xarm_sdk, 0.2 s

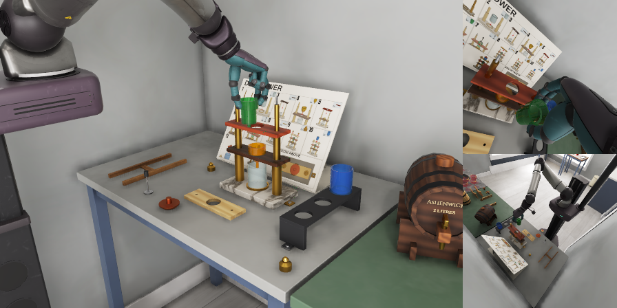R 490 -145 289, -1 -9 -100, 99 -10 0, 43, tips 15 15 124, 24 73 126, 6 72 125, -10 43 56, -22 42 51. Base. Camera -166 -886 526, 58 73 -36, 77 -64 -4
arm.set_servo_cartesian([489.9, -145.4, 288.8, -180.0, 5.4, 84.0])
arm.set_gripper_position(377)
arm.move_thumb(15.5, 15.1, 124.5)
arm.move_index(24.3, 73.0, 125.6)
arm.move_middle(6.2, 72.3, 125.5)
arm.move_ring(-10.2, 43.0, 55.6)
arm.move_little(-22.0, 41.7, 50.5)
base.move(0.0, 0.0, 0.0)

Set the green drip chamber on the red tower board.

arm.set_servo_cartesian([527.9, -113.7, 290.1, -179.8, 4.9, 91.6])
arm.set_gripper_position(249)
arm.move_thumb(17.2, 38.8, 119.6)
arm.move_index(22.9, 61.4, 123.3)
arm.move_middle(5.9, 60.7, 122.0)
arm.move_ring(-10.6, 42.4, 55.9)
arm.move_little(-21.5, 41.7, 50.5)
